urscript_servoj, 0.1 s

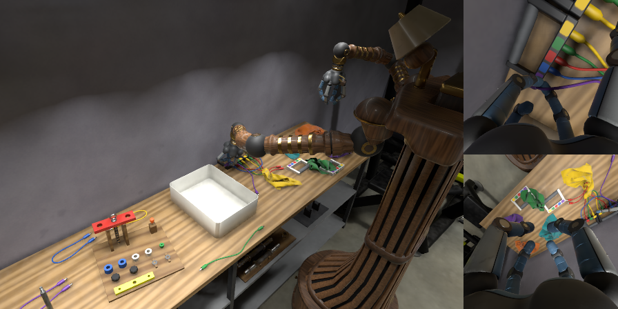R joints 58 103 -68 126 113 -99 65, 507 -213 486, 1 0 -100, 99 14 1, 44, tips 0 -32 178, 31 0 179, 0 31 178, -32 0 179. L joints 34 76 -103 70 74 -61 115, 860 214 52, 23 -6 -97, -29 -96 -1, 163, tips 0 148 155, 5 -1 175, 0 -34 132, -8 0 174. Torso joints 398. Base. Camera -288 1387 1170, 58 -60 -54, -69 -72 5
servoj([1.0125, 1.7928, -1.1899, 2.2078, 1.9698, -1.7297, 1.1316]) # right
rq_move(198) # right
set_thumb([0.000, -0.032, 0.178]) # right
set_index([0.031, 0.000, 0.179]) # right
set_middle([0.000, 0.031, 0.178]) # right
set_ring([-0.032, 0.000, 0.179]) # right
servoj([0.5951, 1.3215, -1.7989, 1.2286, 1.2863, -1.0573, 2.0087]) # left
rq_move(42) # left
set_thumb([0.000, 0.148, 0.155]) # left
set_index([0.005, -0.001, 0.175]) # left
set_middle([0.000, -0.034, 0.132]) # left
set_ring([-0.008, 0.000, 0.174]) # left
set_torso([0.398])
set_base([0.000, 0.000, 0.0000])

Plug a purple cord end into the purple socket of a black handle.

set_index([-0.010, 0.000, 0.164]) # left
set_ring([0.007, 0.000, 0.164]) # left
set_base([0.000, 0.000, 0.0004])
